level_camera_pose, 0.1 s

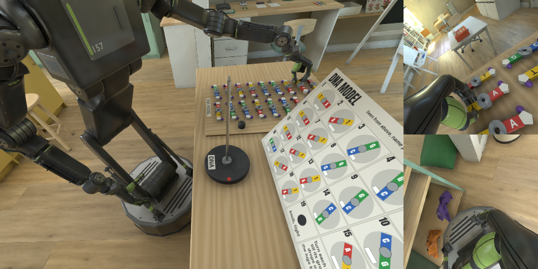R -328 762 421, 54 48 69, 12 77 -63, 96, tips 15 -12 123, 21 106 124, 4 106 125, -13 107 122, -28 104 102. L 420 478 787, 1 100 -9, -100 0 -3, 11, tips 15 -33 124, 24 -59 125, 6 -59 125, -10 -40 62, -21 -39 56. Base. Camera 1307, -6 71 70, 100 8 0
R418691355554548569512577437096t500500500i500500500m500500500r500500500l500500500 L605620447501600491400500497011t500500500i500500500m500500500r500500500l500500500 B500500500

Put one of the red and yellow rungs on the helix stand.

L604612446501600491400500497000t502480492i498511496m500510496r500500497l501500499
